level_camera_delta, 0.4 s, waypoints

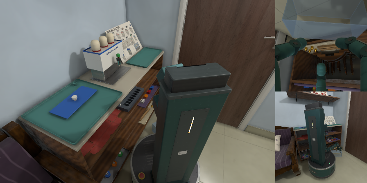R 353 1122 985, -36 79 50, -93 -28 -21, 60, tips 0 -38 152, 33 19 153, -33 19 153. Base. Camera 1362, -1 61 79, 100 2 0

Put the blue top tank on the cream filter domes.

R505569454518510516501t500500500i500500500m500500500 B500500500
